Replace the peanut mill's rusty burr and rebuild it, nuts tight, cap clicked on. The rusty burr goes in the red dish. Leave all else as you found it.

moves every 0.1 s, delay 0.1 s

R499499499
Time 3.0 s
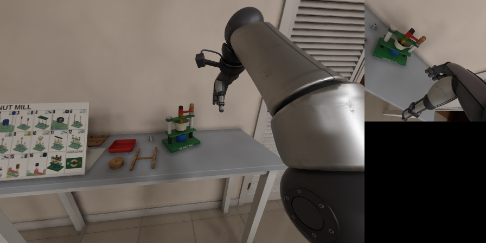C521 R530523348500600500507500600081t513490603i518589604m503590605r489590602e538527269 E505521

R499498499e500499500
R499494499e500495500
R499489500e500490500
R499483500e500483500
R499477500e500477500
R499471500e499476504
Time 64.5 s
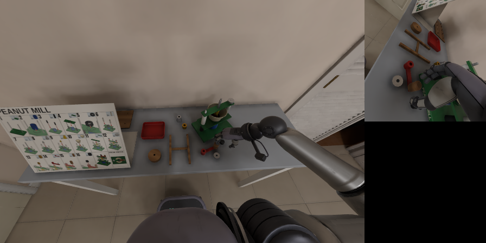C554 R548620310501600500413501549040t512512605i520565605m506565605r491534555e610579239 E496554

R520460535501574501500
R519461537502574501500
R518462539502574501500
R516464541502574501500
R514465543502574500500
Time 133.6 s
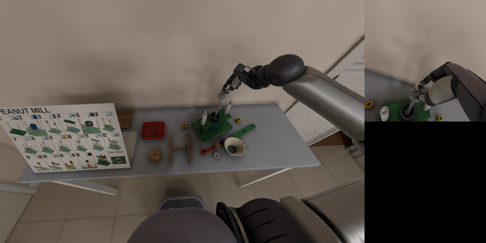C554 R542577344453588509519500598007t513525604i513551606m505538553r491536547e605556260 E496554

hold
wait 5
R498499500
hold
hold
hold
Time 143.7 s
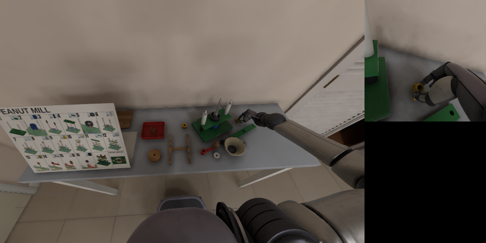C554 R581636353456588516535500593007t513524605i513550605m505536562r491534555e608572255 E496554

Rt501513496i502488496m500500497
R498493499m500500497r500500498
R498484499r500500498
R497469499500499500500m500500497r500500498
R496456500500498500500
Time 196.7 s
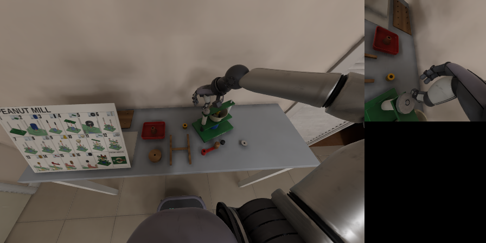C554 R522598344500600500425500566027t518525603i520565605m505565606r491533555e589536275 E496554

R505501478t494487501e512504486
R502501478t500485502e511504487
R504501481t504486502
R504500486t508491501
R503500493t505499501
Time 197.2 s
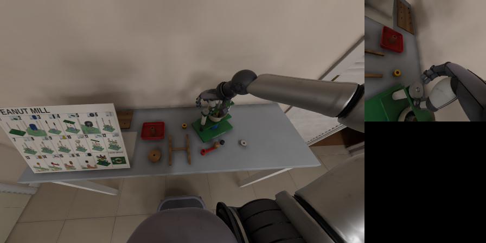C554 R525598338500600500425500566040t507513604i520565606m505565606r491533555e592538270 E496554

Rt503503500
Rt502505500
hold
hold
R495499503
R491499506
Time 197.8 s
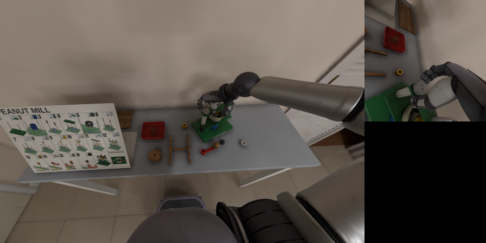C554 R526598336500600500425500566039t513514605i520565606m505565606r491533555e594538269 E496554

R486499504
R482499500
R480499499
R479499503t500504500
R482500511t500506500
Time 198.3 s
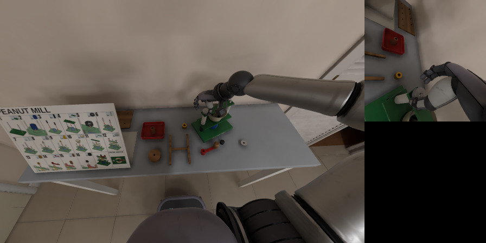C554 R522598337500600500425500566043t513509605i520565606m505565606r491533555e590536272 E496554

R487500518t499508500
R497500522t498510499
R507500522t495509499
R516501516t493506499
R521501507t492501500
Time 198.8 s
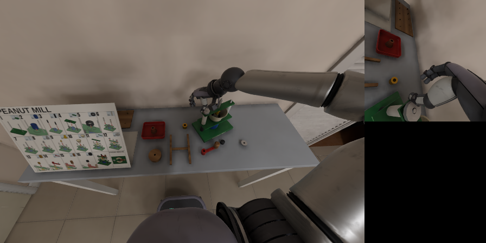C554 R518598342500600500425500566036t518516605i520565606m505565606r491533555e587534277 E496554

R521501495t494497500
R516499487t497495500
R507499481t499494501
R499500479t501493501e509502488
R491500481t503492501
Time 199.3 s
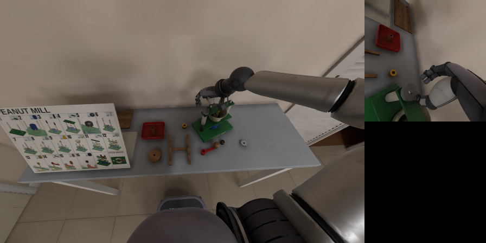C554 R525598342500600500425500566032t507520603i520565605m505565606r491533555e591537273 E496554

R485499485t507493501
R479499492t510497501
R477499500t509502501
R480499511t507506500
R488500518t503507500
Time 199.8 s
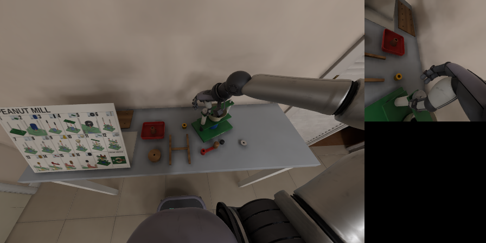C554 R520598337500600500425500566045t513507605i520565605m505565606r491533555e589535273 E496554

R498500521t500506499
R508500520t496506500
R516500514t493504500
R521500507t491500500
R521501496t492496500
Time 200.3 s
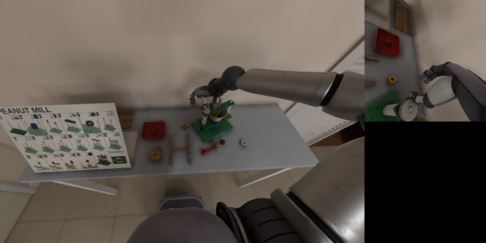C554 R519598344500600500425500566033t519519604i520565605m505565606r491533555e587535277 E496554

R518501487t492492501
R509500480t496490501
R502499478t499491501
R500500480t503491501e510504488
R502500484t504495500
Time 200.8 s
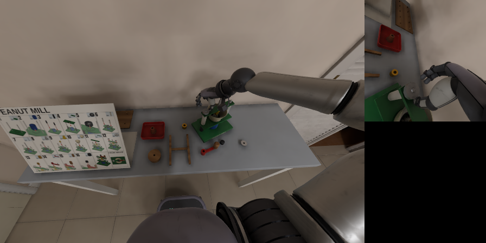C554 R525598340500600500425500566038t507514604i520565605m505565606r491533555e591538272 E496554

R504500490t505498500
Rt503502500
Rt502504500
hold
R499500499
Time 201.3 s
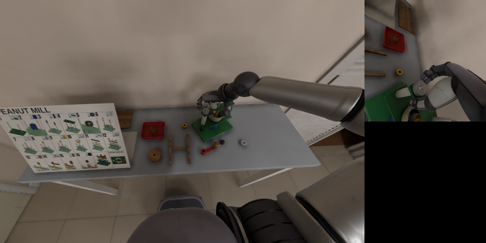C554 R526598336500600500425500566040t512512604i520565605m505565606r491533555e594539269 E496554

hold
Rt500504500i500495500m500495500
Rt500505500m500494500
Ri500494500m500494500
Rt500504500i500494500m500494500
Rt500504500i500494500m500494500
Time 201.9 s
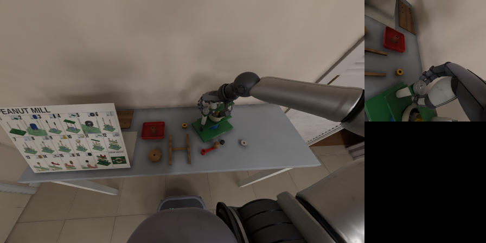C554 R526598336500600500425500566029t512518604i520559606m505559606r491533555e594539269 E496554

Rt500504500i500494500m500494499
Rt500504500i500499500m500499499
Rt501509498i499494498m500494497
Rt502519495i498490497m500490496r500500498
Rt503526490i498485495m500486494
R499499499500503500500r500500497
R498499499500517500500t503526490i498484495m499486494
R498499499500535499500t503525491r500500498e469452490
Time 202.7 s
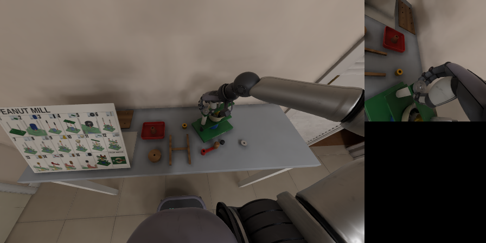C554 R526599336500600500425500566021t512522604i521556606m506555605r491534553e594539269 E496554

R498499499500549499500r500500498
R499499499500556499500
R499499499501559500500t507526490i497486495r500501498e424439491
R500499499501563500500
R500499500502566500500t510526490r500501498
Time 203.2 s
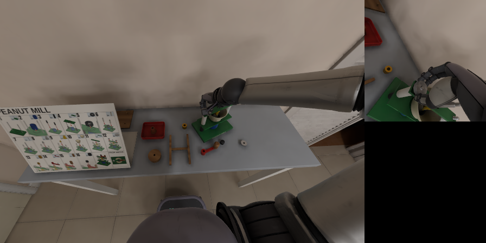C554 R526599336501600499474502597020t508522604i521554605m504555605r491534550e576518266 E496554

R500499500502568500500e428479510
R499499500502562499500
R499499499501550499500t511526490i496486495r500501499
R499499499501537500500
R499499499500528500500
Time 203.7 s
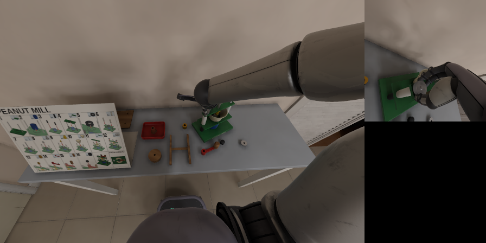C554 R527599336501600500554500584020t507522604i522553605m504555605r491535548e550509268 E496554

R498499499500525500500t514527490r500501499
R499499499500494500500e505500498
hold
Rt515527490
hold
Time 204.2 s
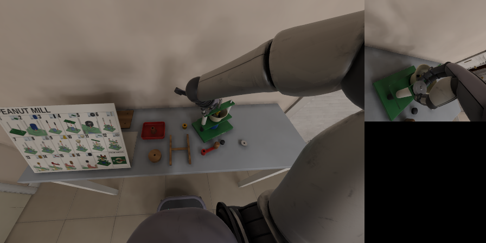C554 R527599336500600500567500574020t508522604i521554605m504554605r491536547e546509269 E496554

Ri497484494m500488495
Rt507516496i498491498m500493498
Rt500501500i500499500m500499500
Rt500499500i500501500m500501500
Rt500498500i500502500m500502500
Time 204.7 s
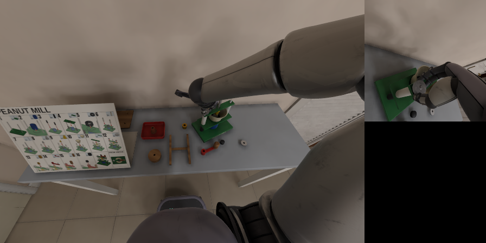C554 R526599336500600500563500578022t510521604i521555606m504555606r491536547e547509269 E496554

Rt501497499i500504499m500503499
Rt502494499i499508499m500507499r500499502
Rt502492500i499509499m501510499r500498505
Rt502495500i499507500m501508500r500498505
Rm501504500r500498505
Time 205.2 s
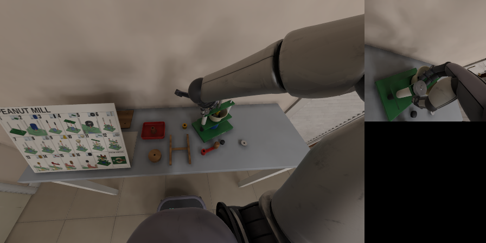C554 R526599336500600500563500578035t511514604i521563605m504562605r491535549e547509269 E496554

Rt501500500r500499504
R499496500
R499488500r500500502
R500474497500497500500
R503457490500491500500e534495474
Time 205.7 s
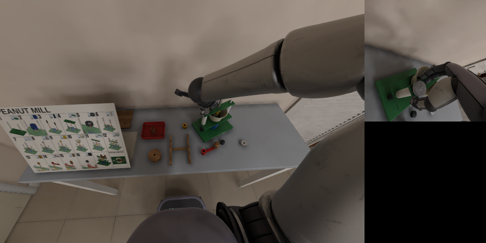C554 R526598336500600500563500578041t512512604i520566605m505566605r491533555e547509268 E496554

R508446484500482500500e562503468
R512444479499473500500e590521473
R515446479500466500500e602542481
R523452478500462500500e606564486
R531458476500458500500e599582487
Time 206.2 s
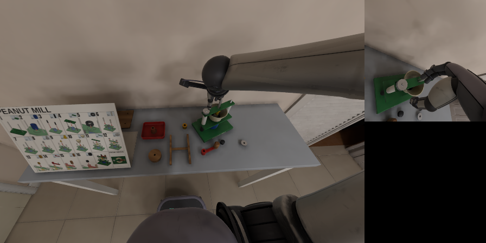C554 R529579331500600499542501591041t512512604i520566605m505566605r491533555e571512259 E496554

R541473475500455500500e588599487
R549495476500451500500e575617487
R554519480500449500500e556624485
R553539485500448500500
R551552489500448500500
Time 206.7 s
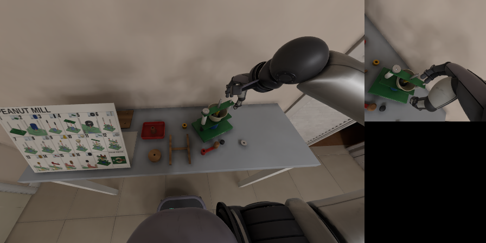C554 R544571322500600499482501598041t512512604i520566605m505566605r491533555e605550255 E496554

R545559492501448500500e509570469
R540563495501447500500e502548476
R537565497501447500500
R535566499501446500500
R532567500501446500500
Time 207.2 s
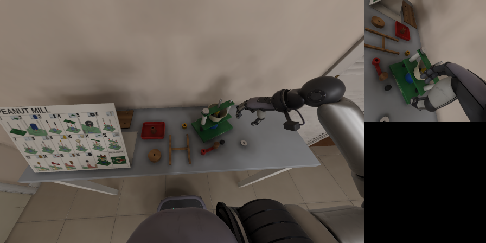C554 R561590319500600499427501568041t512512604i520566605m505566605r491533555e610578245 E496554

R530568501501447500500
R528568501501448500500
R525564501501456500500
R520554501501470500500
R514540501
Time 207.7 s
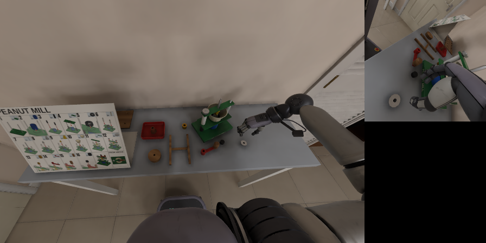C554 R574620319500600499400500498041t512512604i520566605m505566605r491533555e609573251 E496554

R508524500501494499500
hold
hold
hold
hold
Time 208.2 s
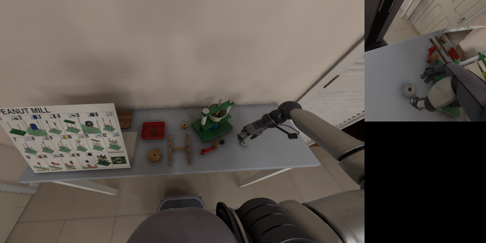C554 R578630319500600500401500485041t512512604i520566605m505566605r491533555e608570255 E496554

hold
R499499500
R499499501
hold
R498499501
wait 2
R499499500
hold
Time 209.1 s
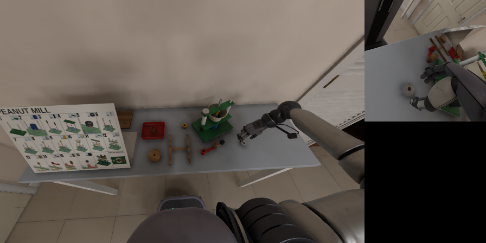C554 R578630320500600500401500485041t512512604i520566605m505566605r491533555e608570255 E496554

hold
hold
hold
Re501504500
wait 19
R500511497500501500500
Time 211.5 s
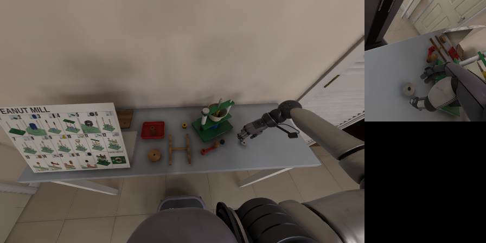C554 R578629320500600500401500485041t512512604i520566605m505566605r491533555e608570255 E496554

R500521495
R500527495
R500525497500501500500
R499517499
hold
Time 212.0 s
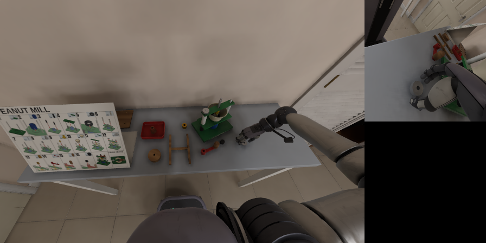C554 R578637319500600500401500486041t512512604i520566605m505566605r491533555e608571255 E496554

hold
hold
hold
Rt500504500i500496500m500496500
Rt500505500i500495500
Ri500495500m500496500
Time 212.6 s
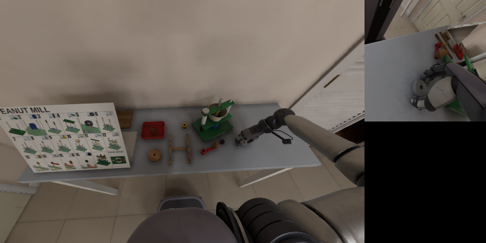C554 R578639319500600500401500486038t512514604i520564605m505564605r491533555e608570256 E496554

Rt500504500i500495500m500496500
Rt500503500i500495500m500496500
Rt500503500i500495500m500496500
Rt500503500i500495500m500496500
Rt500503500i500495500m500496500
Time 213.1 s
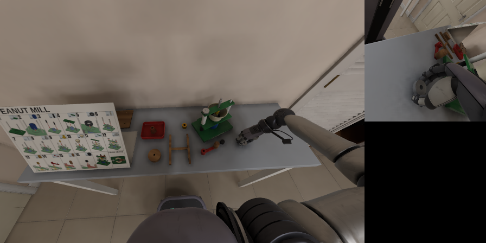C554 R578639319500600500401500486026t512519604i520557605m505558605r491533555e608570256 E496554

Rt500499500i500501500m500496500
Rm500496500
Rm500498500
Rt501507499i499495499
Rt501511498i499492498m500498498r500500498
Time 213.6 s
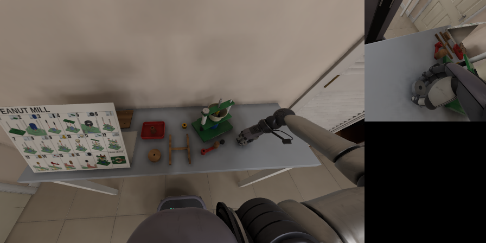C554 R578639319500600500401500486026t512517604i520557605m505554605r491533555e608570256 E496554

Rt501509499i499494499m500498499
R499498500t501509499i499494499m500497499r500500497
R499492500t501510498i499493499m500496499
R499484502t501511497r500500498
R495472507500497500500t501512497i499491498m500495498r500500498
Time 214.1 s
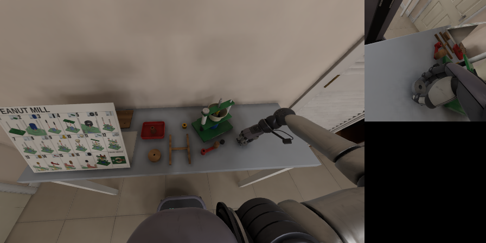C554 R578638319500600500401500486022t512520604i520555606m505553605r491533552e608570256 E496554

R491461513500493500500r500500498
R485450522500487500500r500500498
R480443530500482500500t501513497m500494498r500501498
R477439536500478500500t502515497i498490497r500501498
R474438539500476500500t502517496i498489497m500493498
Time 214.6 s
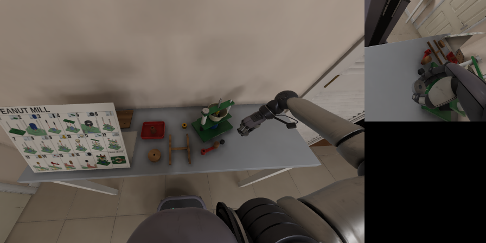C554 R575624324500600500403500475021t512520604i520555606m505553605r491534549e606564262 E496554

R473439540500476500500r500501498
R472441541500476500500
R470442543500475500500r500501499
R470447544500476500500
R471461540500480501500
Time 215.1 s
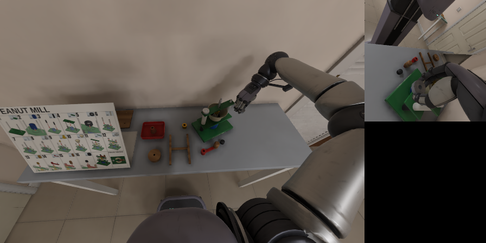C554 R565600340500600500416500446021t512520604i520554606m505552605r491535547e590550283 E496554

R475478533500486501500
R483494521
R491503511
R496505503
hold
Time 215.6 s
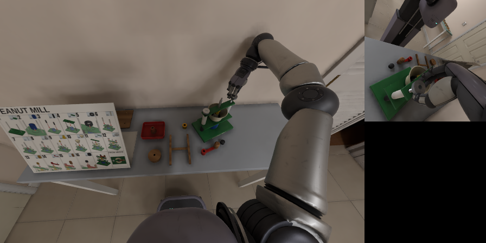C554 R557592352499600499428499431021t512520604i520554606m505552605r491536547e572550298 E496554

R499501499
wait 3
R499499499
hold
R499499498
hold
hold
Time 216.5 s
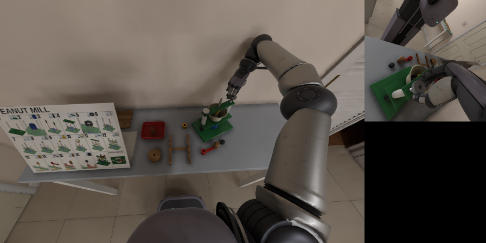C554 R557593353499600500428499431021t512520604i520554606m505552605r491536547e571551298 E496554

hold
hold
R498499499500500499500
R497500499500500498500
R496502499t503517495i498489496r500501500
R497504499
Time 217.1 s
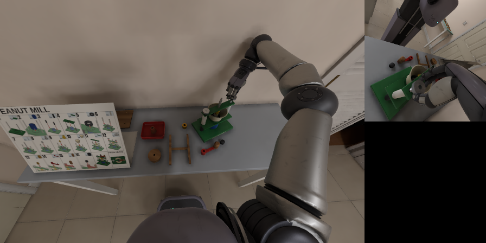C554 R557593352500600500428500431021t512520604i520554606m505552605r491536547e571550298 E496554

R498506499
R499507499
R499507499
R499507499
R499506499
